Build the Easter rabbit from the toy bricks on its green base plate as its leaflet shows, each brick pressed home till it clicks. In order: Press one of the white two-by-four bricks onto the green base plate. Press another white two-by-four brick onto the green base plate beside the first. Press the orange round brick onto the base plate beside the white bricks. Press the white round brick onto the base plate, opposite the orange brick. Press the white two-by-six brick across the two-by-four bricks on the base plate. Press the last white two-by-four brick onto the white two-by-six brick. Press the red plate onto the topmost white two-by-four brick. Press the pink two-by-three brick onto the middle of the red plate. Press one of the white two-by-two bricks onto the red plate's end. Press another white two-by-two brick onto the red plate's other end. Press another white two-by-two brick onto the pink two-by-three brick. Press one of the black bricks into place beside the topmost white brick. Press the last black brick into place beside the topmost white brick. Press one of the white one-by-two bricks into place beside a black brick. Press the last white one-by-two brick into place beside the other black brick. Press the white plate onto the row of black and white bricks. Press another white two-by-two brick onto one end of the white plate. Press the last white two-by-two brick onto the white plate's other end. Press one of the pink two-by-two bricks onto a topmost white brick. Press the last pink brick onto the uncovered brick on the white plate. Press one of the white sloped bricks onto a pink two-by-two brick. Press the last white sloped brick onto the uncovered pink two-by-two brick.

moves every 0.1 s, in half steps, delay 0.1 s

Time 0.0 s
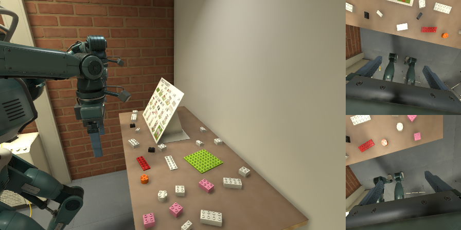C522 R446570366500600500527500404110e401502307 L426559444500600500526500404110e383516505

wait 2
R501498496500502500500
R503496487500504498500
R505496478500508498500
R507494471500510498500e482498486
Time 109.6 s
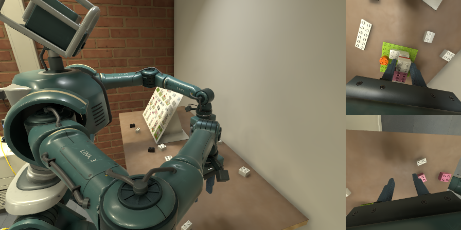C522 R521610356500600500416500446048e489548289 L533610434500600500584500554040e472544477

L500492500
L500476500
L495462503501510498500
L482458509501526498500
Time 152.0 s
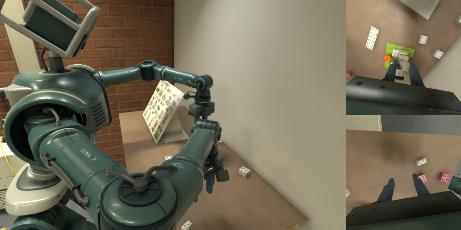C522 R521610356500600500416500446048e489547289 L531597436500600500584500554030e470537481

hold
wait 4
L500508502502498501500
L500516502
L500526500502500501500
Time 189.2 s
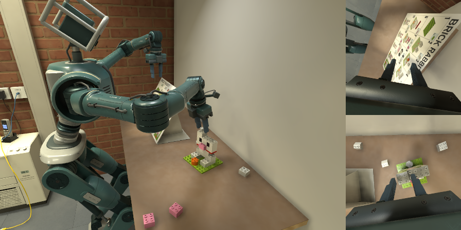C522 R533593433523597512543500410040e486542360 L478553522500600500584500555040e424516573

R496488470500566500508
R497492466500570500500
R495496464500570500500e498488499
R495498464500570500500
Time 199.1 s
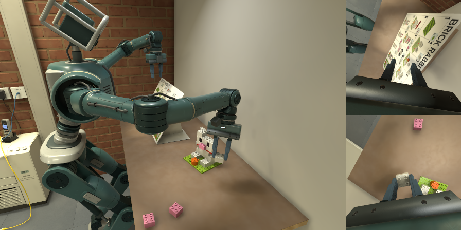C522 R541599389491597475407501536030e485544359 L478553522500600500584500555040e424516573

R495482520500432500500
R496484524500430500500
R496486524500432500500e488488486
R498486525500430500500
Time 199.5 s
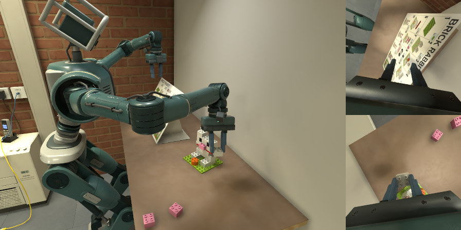C522 R540596393504596474401500486030e483542356 L478553522500600500584500555040e424516573

R499486527500430502500
R501488529500430502500
R501490529500430500500
R502490531500430500500
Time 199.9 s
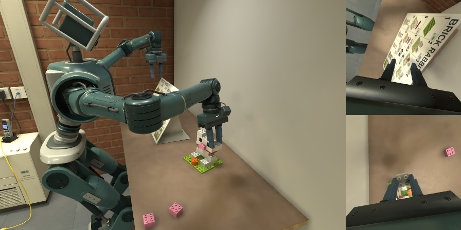C522 R540593400517597480425500433030e481541354 L478553522500600500584500555040e424516573

R502490531500430500500
R502492532500432500500
R502492532500430500500
R502494532500430500500e498492499
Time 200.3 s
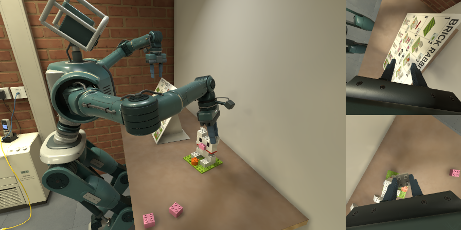C522 R540590407525597491467500405030e480541353 L478553522500600500584500555040e424516573

R502496532500430500500e497496497
R503494534500430500500
R502496532500432500500
R504500530500438500500
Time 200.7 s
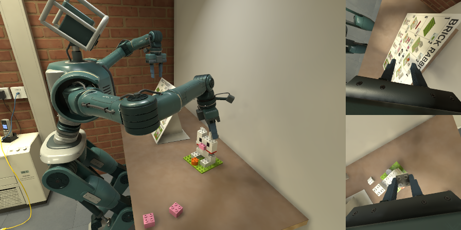C522 R540589414526597504518500402030e480541353 L478553522500600500584500555040e424516573

R503500526500446500500
R503502520500460500500
R500504516500472500500
R501502510500484500500
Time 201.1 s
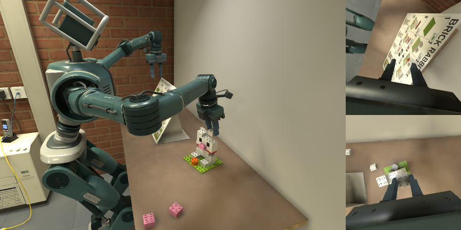C522 R541590419523597513551500414030e481542354 L478553522500600500584500555040e424516573

R501500504
hold
hold
R500504502
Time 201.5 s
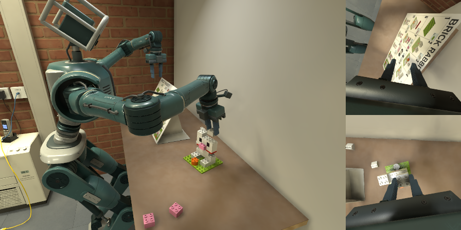C522 R541590420522597514555500417030e481542354 L478553522500600500584500555040e424516573

R501506506
R501506506500498500500
hold
R498502500500500500500
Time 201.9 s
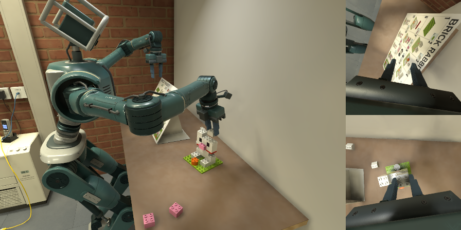C522 R541591420522597514556500417030e482542355 L478553522500600500584500555040e424516573

hold
R500500500
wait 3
R500508500
R500516498
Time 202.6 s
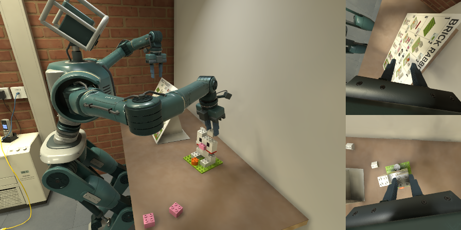C522 R541591420522597514556500417030e482542355 L478553522500600500584500555040e424516573

R500524498
R500526500
R500522502
R502516501
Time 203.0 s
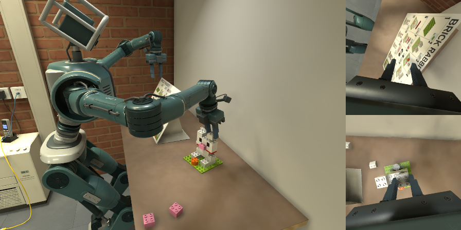C522 R541596420522597514555500417030e482544355 L478553522500600500584500555040e424516573

R504510499
R504506499
R502502501
R501502504
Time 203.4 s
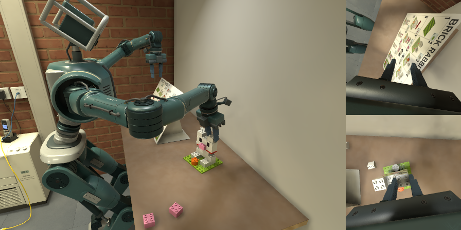C522 R542598420522597514556500417030e482544355 L478553522500600500584500555040e424516573

hold
R497502503
R496502499
R497502497
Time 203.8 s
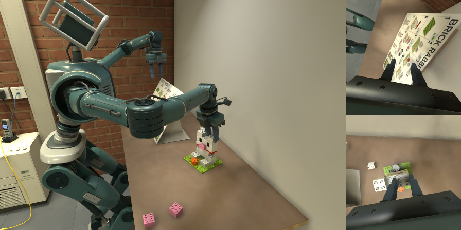C522 R542598421522597514556500417030e482544355 L478553522500600500584500555040e424516573

R501506496
R502510500
R502516500e503494505
R502520500e500498500
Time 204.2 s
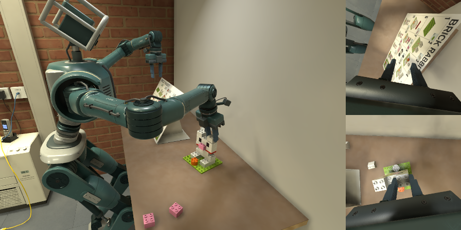C522 R541598421522596514556500417030e482544355 L477553522500600500584500555040e424516573

hold
hold
R502506500
R502500500
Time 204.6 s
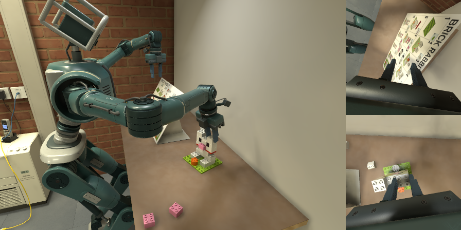C522 R541599421522596514556500417030e482544355 L477553522500600500584500555040e424516573

R502498500
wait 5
R500498500
hold
hold
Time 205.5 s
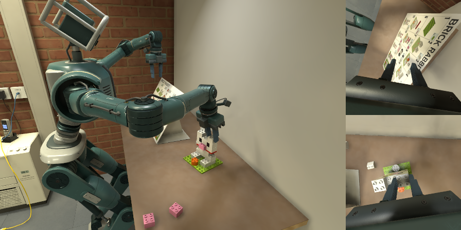C522 R542599420522597514556499417030e482544355 L478553522500600500584500555040e424516573

R500498500500500500510
hold
R500498500
hold
R500492500
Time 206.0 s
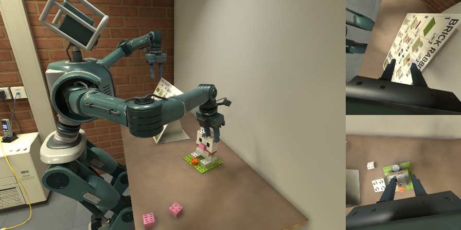C522 R542598421522597514556499417040e482544355 L478553522500600500584500555040e424516573

R500476500
R496464493502506501500
R489462482503516503500
R478472464503524505508
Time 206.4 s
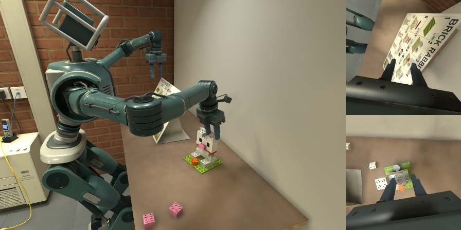C522 R542594420522597514554500416040e482543355 L478553522500600500584500555040e424516573

R468486448503532505500
R458502434503536505500
R457512430504538507500
R458518432502536508500
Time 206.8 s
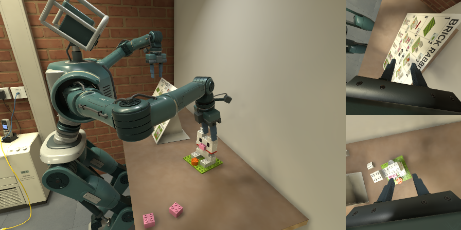C522 R534591408521597512531505405048e472543344 L478553522500600500584500555040e424516573

R459522436502536508500
R458524434502536510500
R458524434502538510500
R459526436502538510500
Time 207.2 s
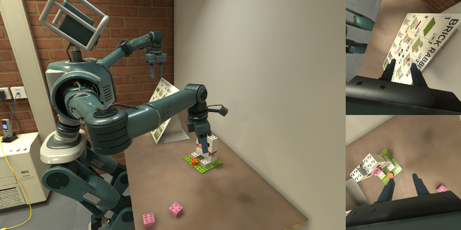C522 R526595396519598509508507401048e464545338 L478553522500600500584500555040e424516573

R459528436500536508500
R461530436501536510500
R461530438501536510500
R459532436501536510500
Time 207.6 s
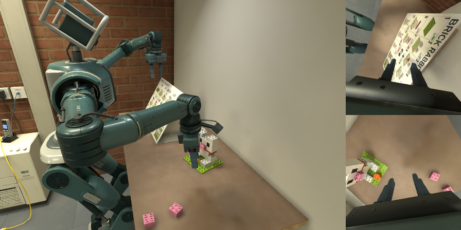C522 R517601381513599505477508403048e450547330 L478553522500600500584500555040e424516573

R459534438501536510500
R460536440501536510500
R462540442499536511500
R466540447499532511500e467506494
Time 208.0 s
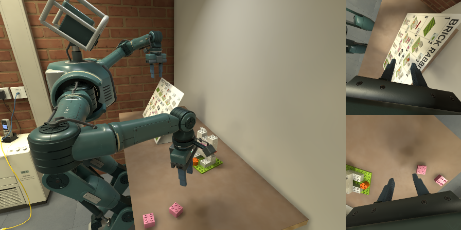C522 R509607369508600503454506411048e442547328 L478553522500600500584500555040e424516573

R471538458499528511500e476506496
R477536469498524509500e485504500
R486532479499518504500e494500500
R493526487499512502500e496500501
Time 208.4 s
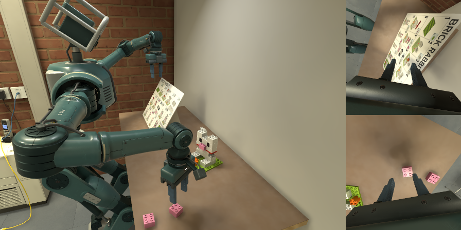C522 R503616360501600501436501423048e436548326 L478553522500600500584500555040e424517573

R496518493e500500502
R500510498e500500502
R500506500e500502502
R500502500
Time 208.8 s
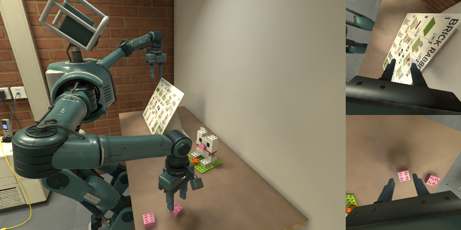C522 R502620358500600500432500426048e436548326 L478553522500600500584500555040e424516573

hold
hold
hold
R498512500
R496526499
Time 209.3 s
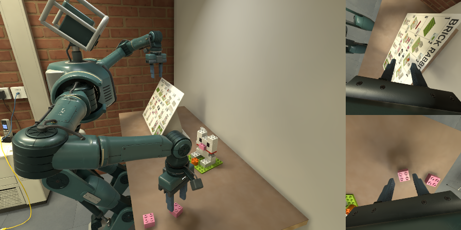C522 R502620358500600500432500426048e436548326 L478553522500600500584500555040e424516573

R496532499
R498530500
R500522502
R500514500
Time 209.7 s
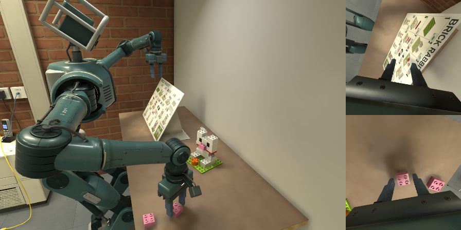C522 R501627358500600500432500426048e437548327 L478553522500600500584500555040e424516573

R500506500
hold
R500500500
R500500500500500500472
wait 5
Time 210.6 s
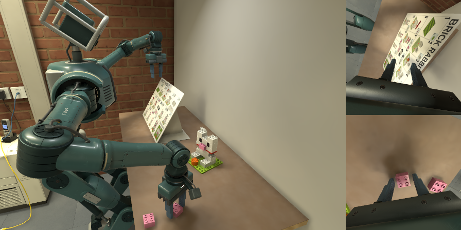C522 R501628358500600500432500426048e438548327 L478553522500600500584500555040e424516573

hold
hold
hold
hold
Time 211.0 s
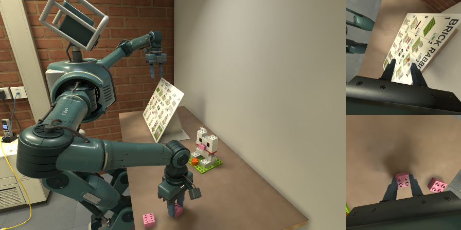C522 R501628358500600500432500426030e438548327 L478553522500600500584500555040e424516573

R502492500
R502478501
R507462511500502502500
R514452523500504502500
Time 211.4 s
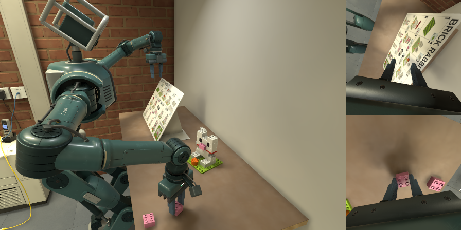C522 R501625358500600500432500426030e437548327 L478553522500600500584500555040e424516573

R525444541500506500500
R535440555500508500500
R544440567500508500500
R547444572500508500500
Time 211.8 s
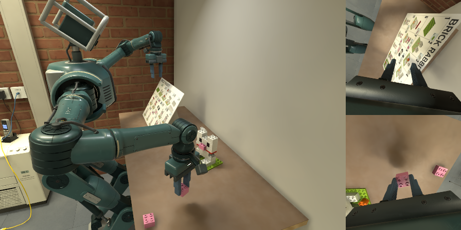C522 R509611369500600500428500430030e446548329 L478553522500600500584500555040e424516573

R548448574500508500500
R548450576500508500500
R549452578500508500500
R549454578500508500500e572480548
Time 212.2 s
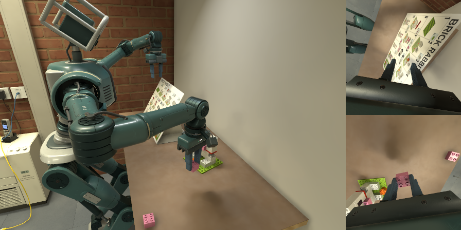C522 R519600386499600500424500435030e462546337 L478553522500600500584500555040e424516573

R549458578500508500500e572474554
R551460578500508500500
R551464580502508500500
R552466584501508498500
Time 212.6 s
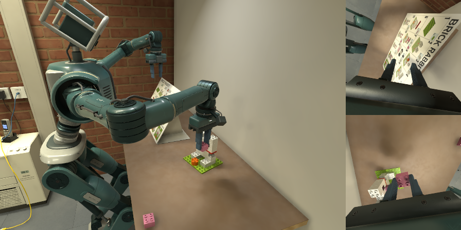C522 R528593400499600500421499439030e474542346 L478553522500600500584500555040e424516573

R549472578500506498500
R545482569500506498500
R535496555500506500500
R524508537
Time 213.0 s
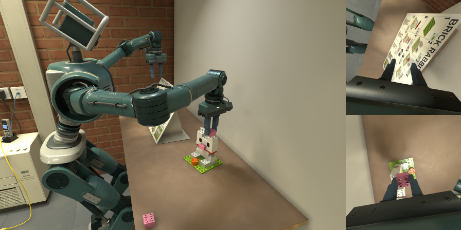C522 R538588416500600500418500443030e486539361 L478553522500600500584500555040e424516573

R514514523
R507514511
R503510503
R500506500
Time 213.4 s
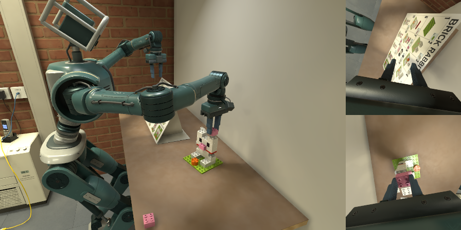C522 R541590420499600500417500444030e489539366 L478553522500600500584500555040e424516573

hold
hold
R500500500
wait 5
R500502500
hold
hold
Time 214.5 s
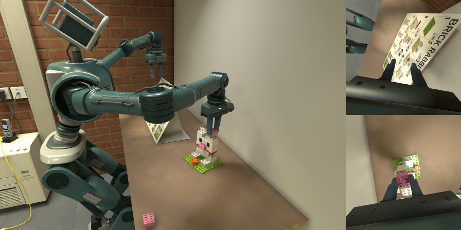C522 R541591420499600500417500444030e489540366 L478553522500600500584500555040e424516573

hold
R502506501500502500500
R503510503
R503512503500502498500
R502508500
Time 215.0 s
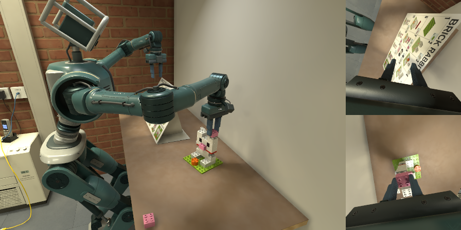C522 R541592420499600500417499444030e489540367 L478553522500600500584500555040e424516573

R499506496
R499504496
R501504498
R503504497
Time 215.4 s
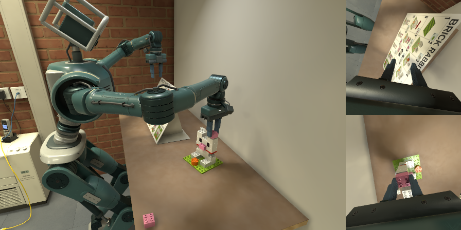C522 R541593420500600500417500445030e489541366 L478553522500600500584500555040e424516573

R504504499
R502504501
R501504504
R499506504
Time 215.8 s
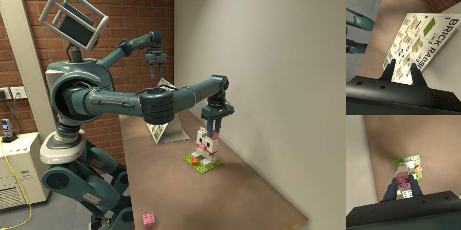C522 R542594420500600500417500445030e489541367 L477553522500600500584500555040e424516573

R499510502
R498514500
R500518498
R500522500500500502500
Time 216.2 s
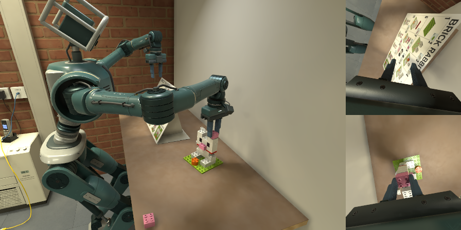C522 R542594420501600500417501445030e489541366 L477553522500600500584500555040e424516573

R500520500
R500516500
R500510500
R498504500
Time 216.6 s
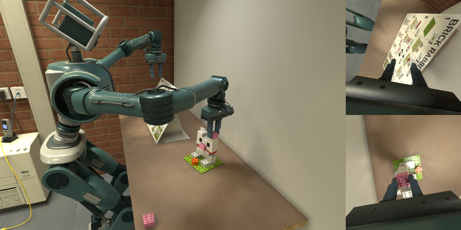C522 R542595420501600500417501445030e489541367 L477553522500600500584500555040e424516573

R498502500
hold
hold
R500502500500500502510
hold
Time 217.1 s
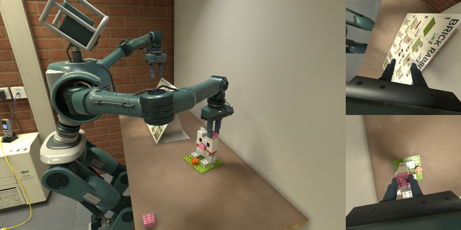C522 R542594420500600500417500445031e489541366 L478553522500600500584500555040e424516573

hold
hold
R500490500
R500474500
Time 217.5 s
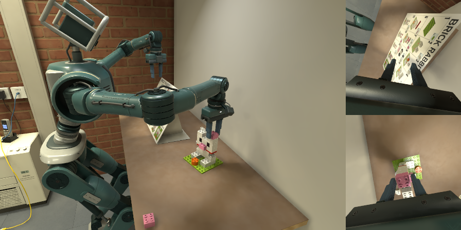C522 R542594420500600500417500445040e489541367 L478553522500600500584500555040e424516573

R491464490500502500500
R477462473500504500500
R458474449500506500508
R441492431500508500500
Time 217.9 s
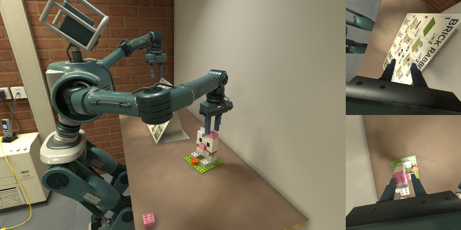C522 R538588417500600500416500446041e488539364 L478553522500600500584500555040e424516573

R432510418500510500500e435508416
R429520415500510500500e425510416
R429526417500510502500
R429530417499510502500
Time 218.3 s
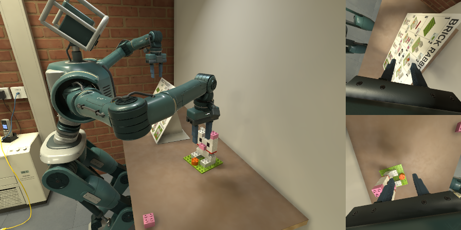C522 R522590397501600500412501453048e471542343 L478553522500600500584500555040e424516573

R430532419499510502500
R429534417500510502500
R432534418500510502500
R432536420500510500500
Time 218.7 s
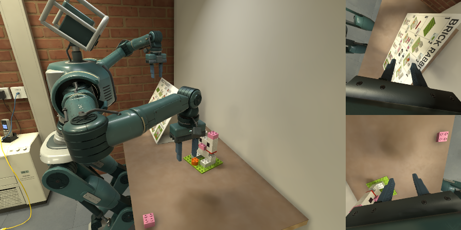C522 R509596382500600501409500459048e456545333 L478553522500600500584500555040e424516573

R432540420500510500500
R432542420499510502500
R433544422499510502500e397518485
R435546424500510500500
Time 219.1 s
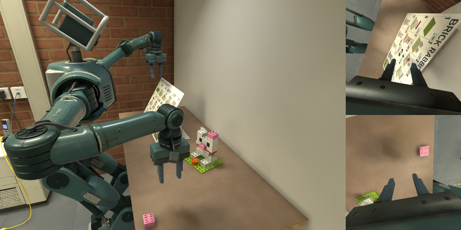C522 R493606363500600500406500467048e429550325 L478553522500600500584500555040e424516573

R441548431500510500500
R448548441499508502500
R462542456498506500500
R476536469500504500500
